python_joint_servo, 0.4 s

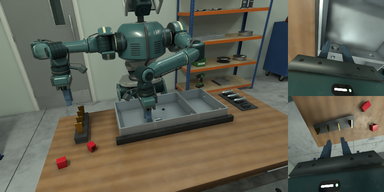R joints 100 83 -93 111 -87 97 -62, 378 -413 160, 0 -1 -100, 100 0 0, 30. L joints 86 -7 -96 65 -91 84 -19, 465 -99 55, -1 2 -100, -100 1 1, 38. Torso joints 349. Base. Camera 1100 -258 489, -87 20 -44, 25 97 -5
right.servo_j([1.750, 1.451, -1.619, 1.940, -1.510, 1.689, -1.075])
right.gripper.move(0.030)
left.servo_j([1.500, -0.116, -1.682, 1.131, -1.586, 1.468, -0.326])
left.gripper.move(0.038)
torso.move(0.349)
base.move(0.000, 0.000, 0.000)

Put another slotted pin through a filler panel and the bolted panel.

right.servo_j([1.750, 1.450, -1.619, 1.940, -1.510, 1.689, -1.074])
left.servo_j([1.602, 0.019, -1.615, 1.324, -1.521, 1.553, -0.029])
